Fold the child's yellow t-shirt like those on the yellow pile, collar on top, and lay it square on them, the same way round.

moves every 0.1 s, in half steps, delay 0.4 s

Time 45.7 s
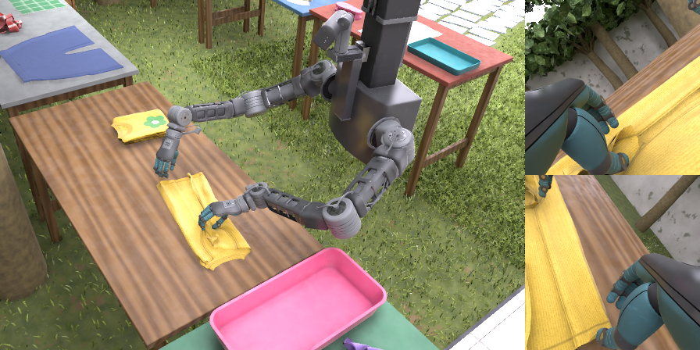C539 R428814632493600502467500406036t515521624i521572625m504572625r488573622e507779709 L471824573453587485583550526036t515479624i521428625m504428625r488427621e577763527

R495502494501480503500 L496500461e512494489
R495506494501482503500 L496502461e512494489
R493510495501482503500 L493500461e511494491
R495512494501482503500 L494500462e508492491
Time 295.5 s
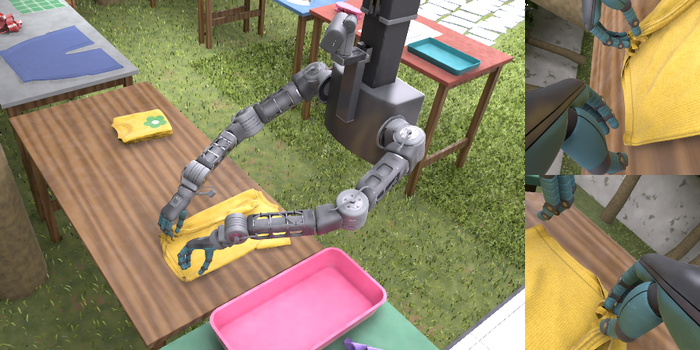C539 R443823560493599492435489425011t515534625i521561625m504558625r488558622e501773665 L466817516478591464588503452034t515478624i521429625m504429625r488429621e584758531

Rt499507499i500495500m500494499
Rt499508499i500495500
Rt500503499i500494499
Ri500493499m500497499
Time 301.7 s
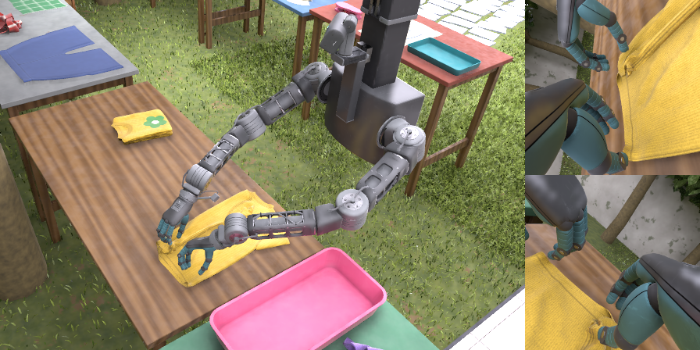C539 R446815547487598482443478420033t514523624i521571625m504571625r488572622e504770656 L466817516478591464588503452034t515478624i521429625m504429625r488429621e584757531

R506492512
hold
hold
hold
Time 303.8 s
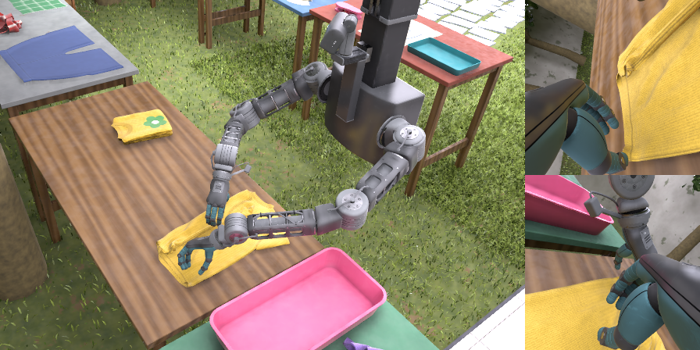C539 R485805561497599484485484402034t514523624i521571625m504571625r488572622e498776681 L465817516478591464588503452034t515478624i521429625m504429625r488429621e584757531

R596510498506480499500
R593512496506480499500
R589514494506480499500
R582514493506480502500
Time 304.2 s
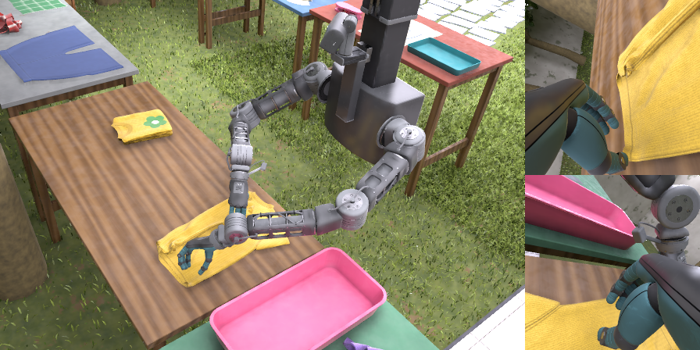C539 R503806562499599488499488401034t514523624i521571625m504571625r488572622e499777681 L465817516478591464588503452034t515478624i521429625m504429625r488429621e584757531

R571518495506482502500
R556524497504484501500
R543532501503486499500
R530538502503490499500
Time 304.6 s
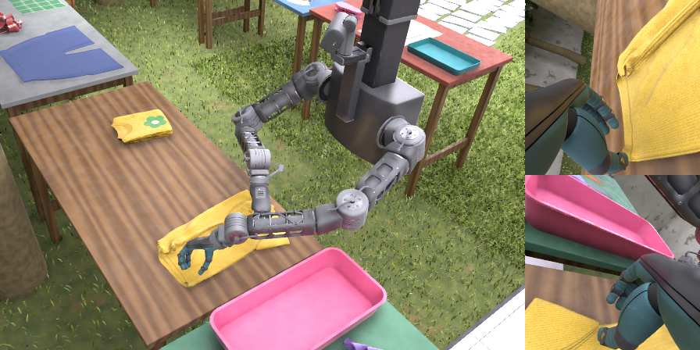C539 R523808561501600492513492401034t514523624i521571625m504571625r488572622e501780676 L465817516478591464588503452034t515478624i521429625m504429625r488429621e584757531

R520538502503492499500
R513528499
R507518500500496500500
R503508499
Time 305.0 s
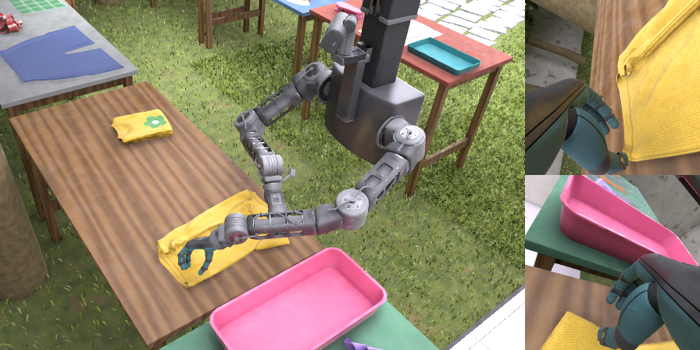C539 R535813561501600495525495403034t514523624i521571625m504571625r488572622e504782672 L465817516478591464588503452034t515478624i521429625m504429625r488429621e584757531

hold
hold
R501502498 L501502496499502502500
R504506498 L504506491501506503500
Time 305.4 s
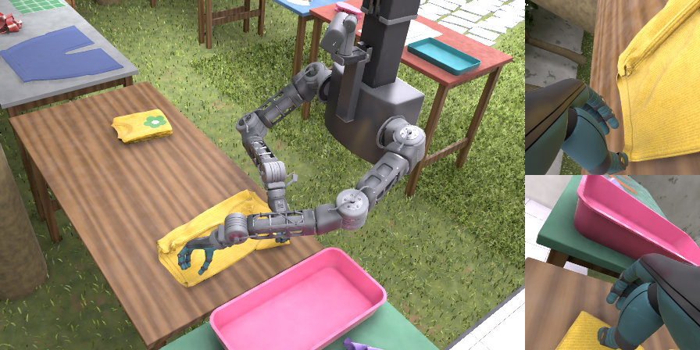C539 R538819561501600496529496404034t514523624i521571625m504571625r488572622e505784672 L465817516478591464588503452034t515478624i521429625m504429625r488429621e584757531

R505512496500502500500 L507512483502508504500
R507516493 L509516480504512505500
R506520495500502500500 L508520478504514505500
R507520497500502500500 L508522481502514504500
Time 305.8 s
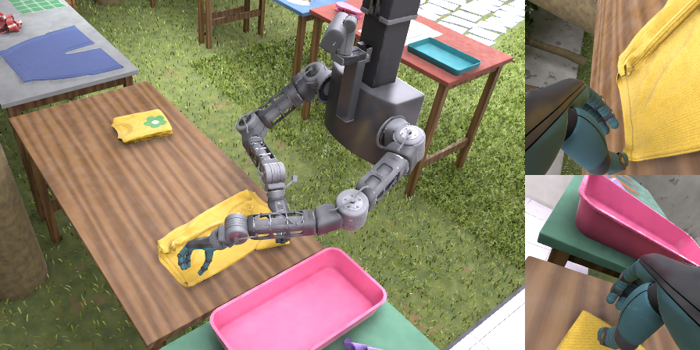C539 R538819561501600496529496405034t514523624i521571625m504571625r488572622e506784672 L465817516476590464587503451034t515478624i521429625m504429625r488429621e584758531

R503522499 L504526488502512504500
R500522500 L502526494502510504500
R500522500e500500500 L501528498
R500520500 L500526500
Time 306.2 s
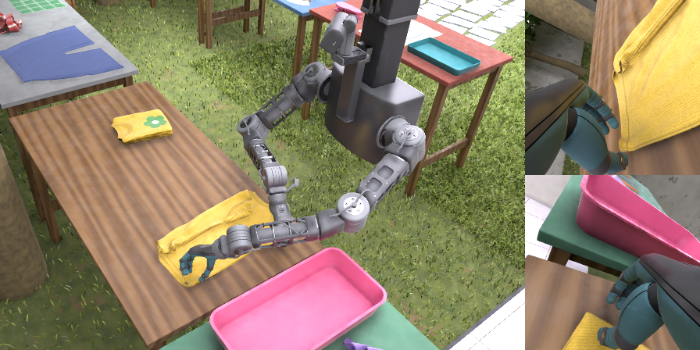C539 R540823560501600496528496404034t514523624i521571625m504571625r488572622e507785671 L467820512471590469583507444034t515478624i521429625m504429625r488429621e585761531

R500514500 L499522502
R500510500 L499512502
L501506498
R500508500
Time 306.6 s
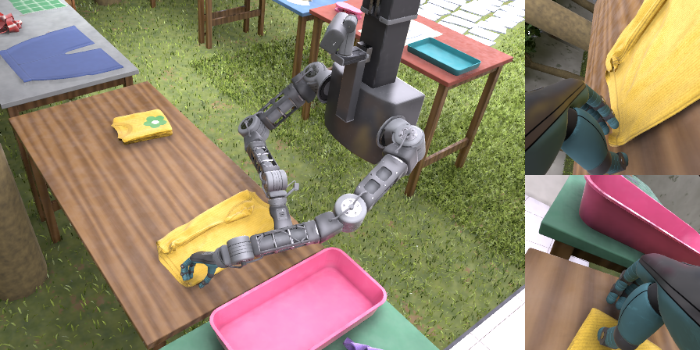C539 R540827560501600496528496404034t514523624i521571625m504571625r488572622e508786671 L467826511468590471579509440034t515478624i521429625m504429625r488429621e584764534

Rt501500500 L500500500
Rt501500501
hold
Rt500500501
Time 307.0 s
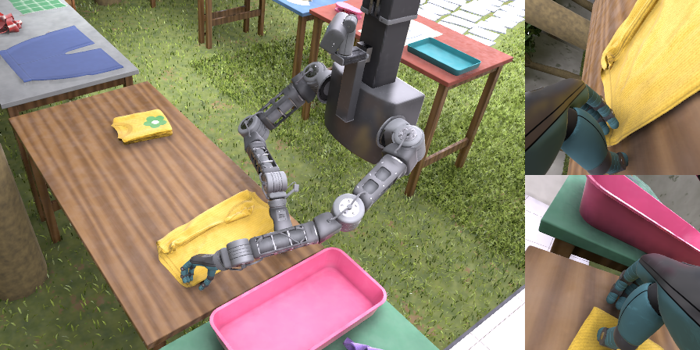C539 R540828559501600496528496404034t515522624i521571625m504571625r488572622e508786671 L467829511468590471579509440034t515478624i521429625m504429625r488429621e583765536

hold
L499504502
R501508503 L498506503
hold
hold
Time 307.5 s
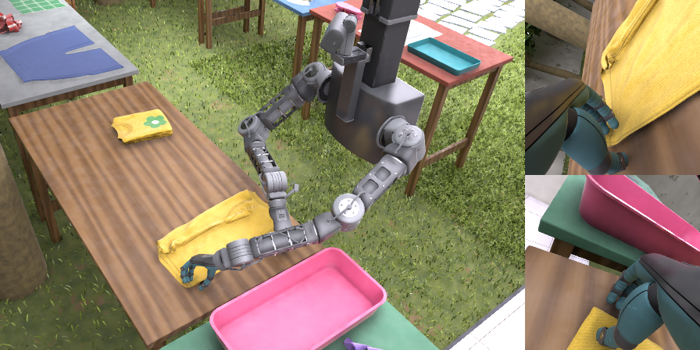C539 R540828559501600496528496404034t515522625i521571625m504571625r488572622e508786671 L467828511468590471579509440034t515478624i521429625m504429625r488429621e583765536

hold
R499508504t500503500i500499500m500498500r500497500 L501504503t501498500i500502500m500502500r500502500
R500508507t500506499i500497500m500495500r500494500 L498504503t501495500i500505500m500505500r500505500
R500508507 L497504505
R500506507t500505500i500497501m500495500r500494500 L497504505i500505500m500505500r500505500
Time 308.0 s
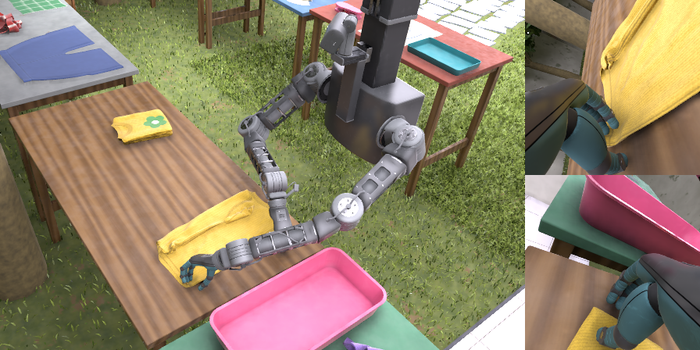C539 R540828559501600497528496404034t515522625i521571625m504571625r488572622e508786671 L467829511468590471579509440034t514478624i521429625m504429625r488429621e582765536

R500506507i500497500m500495500r500494500 L497504505t501496500i500505500m500505500r500505500
Rt500503500i500496500m500495500r500494500 L497504505t501496500i500505500m500505500
R500506507t500504500i500494500m500495500r500494500 L497504505t501495500i500505500m500505500r500505500
R500506507t500504500m500495500r500494500 L498504503t501495500i500505500m500505500r500505500
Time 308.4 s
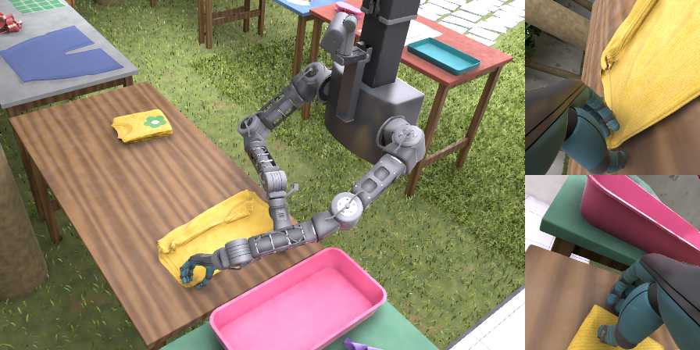C539 R540828560501600497528496404027t515526624i521569625m504567625r488567622e508786672 L466829512468590471579509440027t514475624i521433625m504433625r488433621e581765537

R500506507t500504500i500495500m500495500r500494500 L498504503t501495500i500505500m500505500
Rt500504500i500494500m500495500r500494499 L498504503t501496500i500506500m500505500r500505500
R499506504t500504500m500495500r500494499 L498504503t500496500i500506500m500505500r500505500
R500506507t500504500i500495500m500495500r500494500 L499504502t500495500i500506500m500505500r500505500
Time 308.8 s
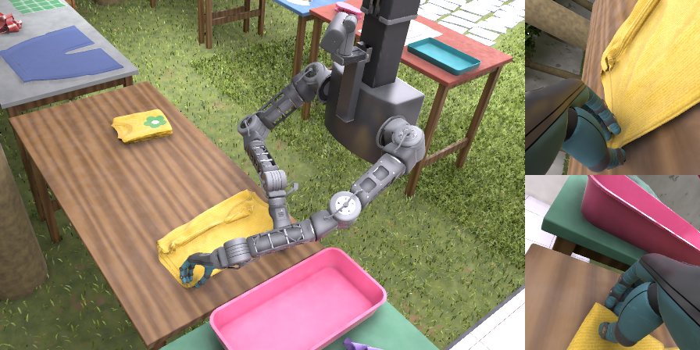C539 R539828561501600496528496404018t515530624i521564625m504561625r488560622e507786673 L465829512468590471579509440017t514471624i521439626m504439625r488439621e580765538

Rt500505500i500494500m500495500r500495500 Lt500495500i500506499m500505500r500505500
Rt500505500i500494500m500494500r500495500 Lt500495500i500507499m500505500r500505500
R502506501t499505500i500493499m500494499 Lt500495500i500506499m500505500r500505500
Rt499506499i500493498m500494499r500498500 Lt500494500m500505500r500505500
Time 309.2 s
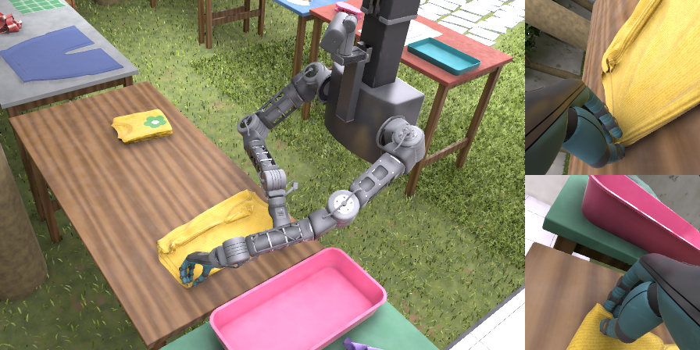C539 R539828562501600496528496404008t515534624i521558626m504555625r487552621e507786673 L464829513467590471579510440006t515466624i521445626m504445625r487445622e579765539

Rt500510497i500493498m501496498 Lt500493499i500505498
Rt502527489i498484493m501491495 Lt501488496i499507497m500504498
Rt505540478i497476488m502487492 L502504501t503471488i498516493m501508495
Rt506543475i498473486m502485492 Lt506457477i497524488m502513492
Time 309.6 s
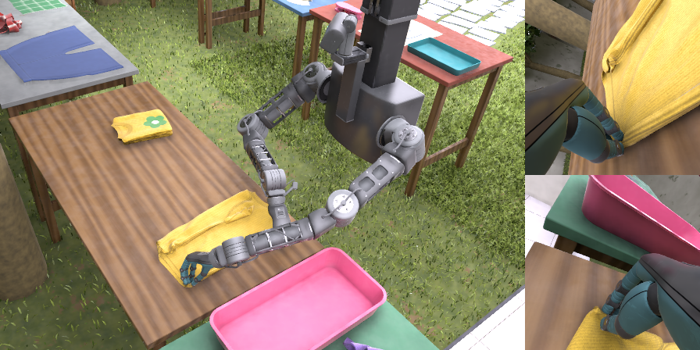C539 R539828562501600496528496404001t515536625i521553626m503550626r487547622e507787674 L464829513467590471579510440000t515464625i521449626m504450626r487450622e579765540

Lt507453473i497526486m502513492
Lt508460475i497522487
Lt509462476
Lt509463477
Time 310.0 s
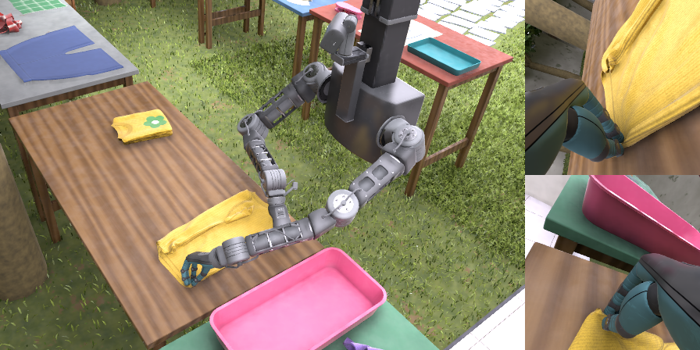C539 R539828562501600496528496404000t515538625i519552626m503549626r487547622e507787674 L464829513468590471579509440000t513459624i521455624m504453625r487453622e579765540

hold
Lm502514492
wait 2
R499500504 L501498503
R497492508 L499494504
R493482510500498500500 L497488505
R490474510500496500500 L494484505
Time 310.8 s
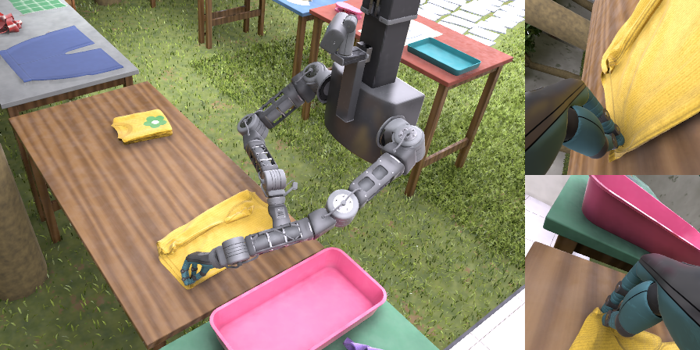C539 R539828562501600496528496404000t516541624i522552626m503548626r487547622e507787674 L464829513468590471579509440000t512454623i521455624m504452626r487453622e579765540

R489470509 L494480505
R492472509500498500500 L497480505
R493478507500498500500 L498484503
R494484505 L498490503
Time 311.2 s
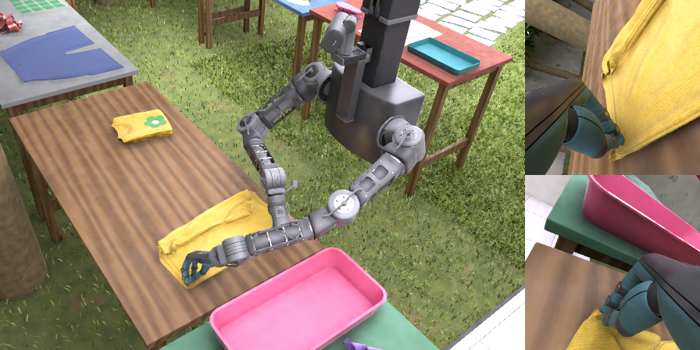C539 R539827563501600496528496404000t516542623i522552626m503548626r487547622e506786675 L464828514468590471579509440000t512454623i521455624m504452626r487453622e579765539

R497490505 L496494502t503504502i500495502m500498500r500496500
R499496502
Lm500499499
Lt503494498i499502499m500502498
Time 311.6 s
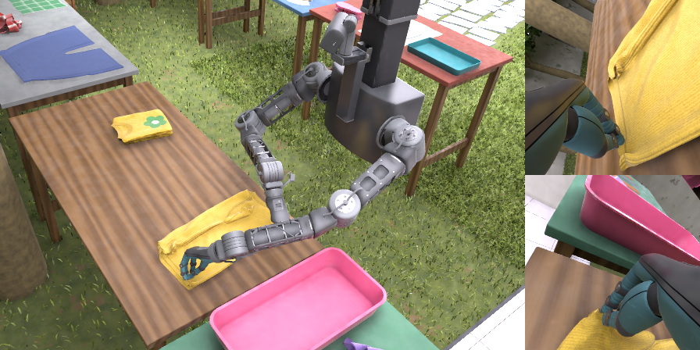C539 R537821565501600496530496405000t516542623i522552626m503548626r487547622e504784676 L463824515468590471579509440000t512454623i521455624m504452626r487453622e579763538

R500500500500498500500 Lt503488496i499506498m500503498
Lt503489496i500505498m500503498
Lt503494498i501502499m500502499
Lt502500499i501499500m500500499
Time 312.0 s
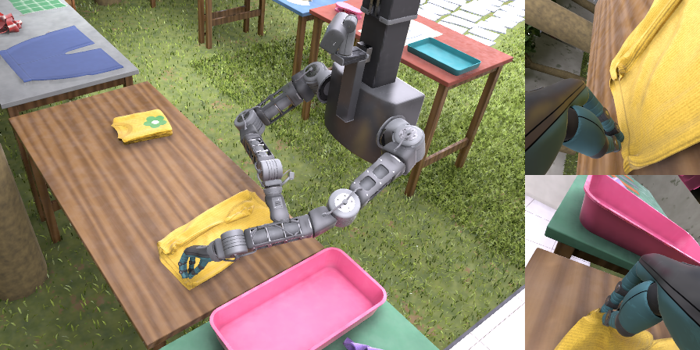C539 R536820566501600496530496405000t516542623i522552626m503548626r487547622e503783677 L463823515468590471579509440000t513458624i521451625m504450626r487450622e579763538

Li500499500
hold
Lt501498499i500501500m500501500
R499498502 L502500501t501501500i500498500m500499500r500497500
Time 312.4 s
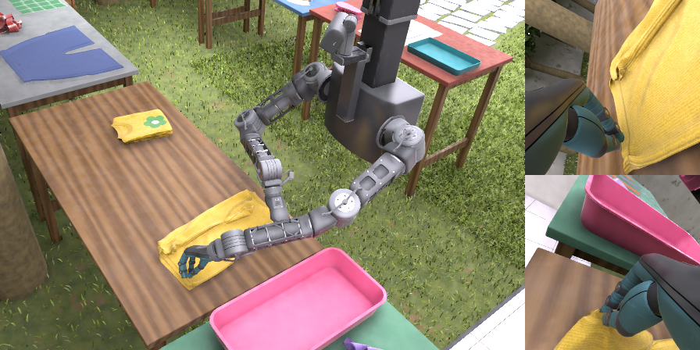C539 R536820566501600496531496405000t516542623i522552626m503548626r487547622e503783677 L462823515468590471579509440000t513456624i522451625m504449626r487449622e579763538

R495496504 L503498499t501513502i501487502m499488502r499487501
R489490509500498500500 L506498499t501526501i502473502m499476502r500476501e505492489
R481484516500494500500 L508498498503502499500t501528501i500476501m500475501r500475500e508492488
R474478523498492499500 L511496498504502498500i499482499m501483499e511496488
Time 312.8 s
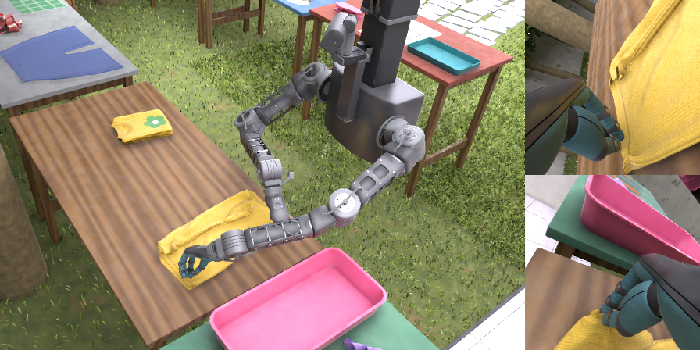C539 R536820566501600496531496405000t516542623i522552626m503548626r487547622e503783677 L463823515468590471579509440000t513457623i522449626m504449625r487449622e579763538

R471478528498492499500 L515496496504500498500i498492498m501492498
R468482532498492499500 L515494496504500498500t500502500
R467490533498490499500 L515496496502500497500
R466496535498490499500 L515496496504500498500t501499500i499500500
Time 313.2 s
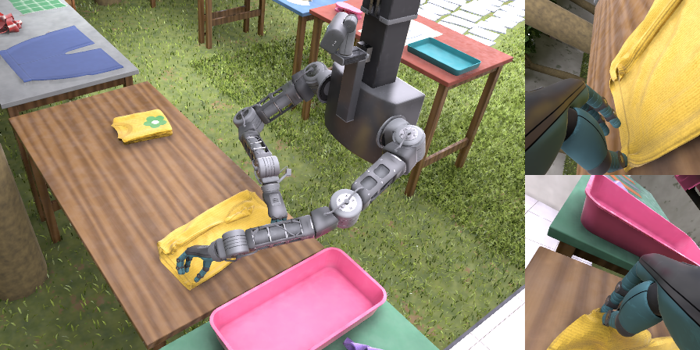C539 R533817568501600496534496406000t516542623i522552626m503548626r487547622e502782679 L464823515468590472579510439041t514482625i523425627m503425627r487425622e580762536

R466498535497492498500 L514496497504500498500
R465500534497492498500 L515496496504500498500
R465502537497492498500 L515496496502500497500
R465500534497492498500 L515496496504500498500
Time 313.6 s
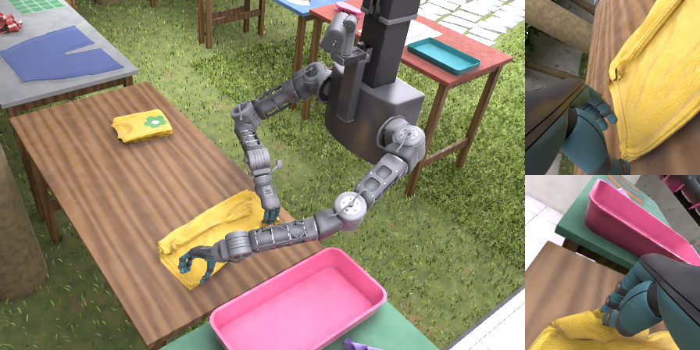C539 R528814574502600495539494408000t516542623i522552626m503548626r487547622e499780685 L467822514469592474579510440051t514486624i522420626m504421625r487421622e583762534

R468500532497492498500 L512496496504500498500
R476500525498494499500 L509496497
R483500518 L507496497501500498500
R492500509500498500500
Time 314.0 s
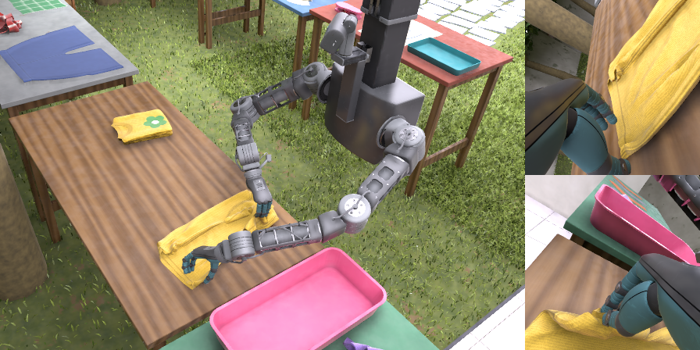C539 R520814582504600492545491411000t516542623i522552626m503548626r487547622e498779694 L470821513471593476579510440050t515486624i521420626m504421625r487421622e586762531

hold
hold
hold
hold
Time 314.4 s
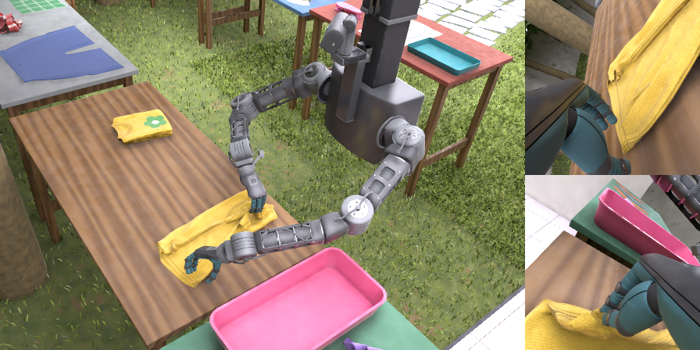C539 R515814587505599491548490413000t516542623i522552626m503548626r487547622e498778700 L472820513472593478579510440050t515486624i521420626m504421625r487421622e588762529

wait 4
R496502502
R493502507498498499500
R485504514497498498500
R479506520497498498500
R477510523497496498500
R477512523
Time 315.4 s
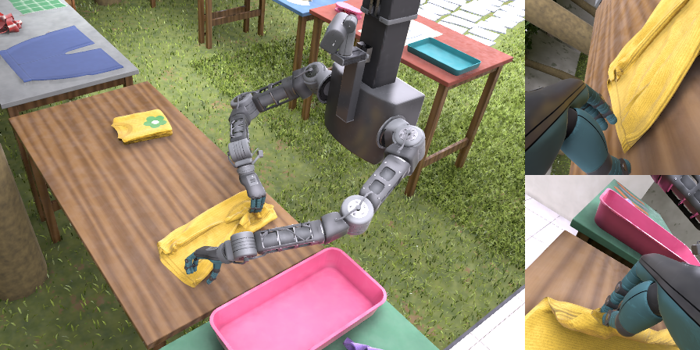C539 R515814587505599491548490413000t516542623i522552626m503548626r487547622e498777700 L472820512472593478580510440050t515486624i521420626m504421625r487421622e588762529

R478512521497496498500
R478512521497498498500
R478516521497498498500
R481516521497498498500
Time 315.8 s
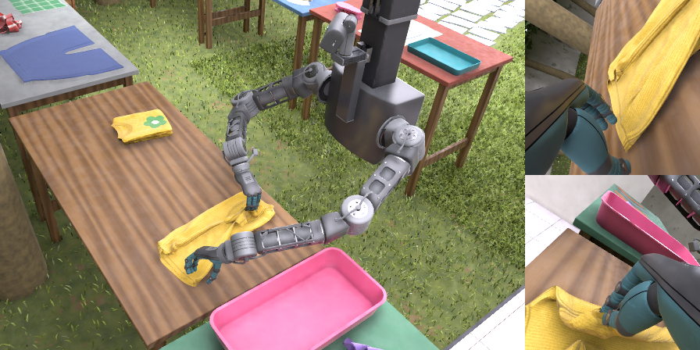C539 R511816591507599489550487415000t516542623i522552626m503548626r487547622e498778704 L472820513472593478580510440050t515486624i521420626m504421625r487421622e588762529

R485514514497498498500
R492508509
R495504504
hold
